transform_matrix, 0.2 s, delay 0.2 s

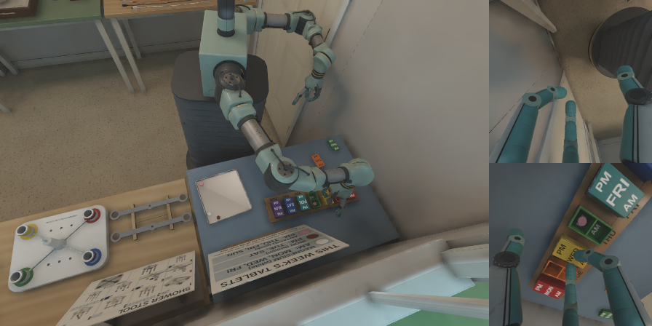R 491 -510 70, 0 0 -100, -26 97 0, 61, tips 0 -85 146, 13 7 146, -13 8 146. L 455 23 99, 0 0 -100, -88 -47 0, 61, tips 0 85 146, 13 -8 146, -14 -7 146. Base. Camera 53 -835 959, 7 47 -88, 100 0 7
right matrix: -0.966 -0.257 -0.004 0.491 -0.257 0.966 0.004 -0.510 0.003 0.005 -1.000 0.070; gripper: 0.061; thumb: 0.000 -0.085 0.146; index: 0.013 0.007 0.146; middle: -0.013 0.008 0.146
left matrix: 0.468 -0.884 0.001 0.455 -0.884 -0.468 0.001 0.023 0.000 -0.002 -1.000 0.099; gripper: 0.061; thumb: 0.000 0.085 0.146; index: 0.013 -0.008 0.146; middle: -0.014 -0.007 0.146
base: 0.000 0.000 0.000

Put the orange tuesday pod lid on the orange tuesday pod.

right matrix: -0.963 -0.269 -0.004 0.490 -0.269 0.963 0.001 -0.493 0.003 0.002 -1.000 0.070; index: 0.013 0.008 0.146; middle: -0.013 0.008 0.147
left matrix: 0.467 -0.884 0.001 0.455 -0.884 -0.467 0.001 0.023 -0.001 -0.001 -1.000 0.099; index: 0.013 -0.007 0.146
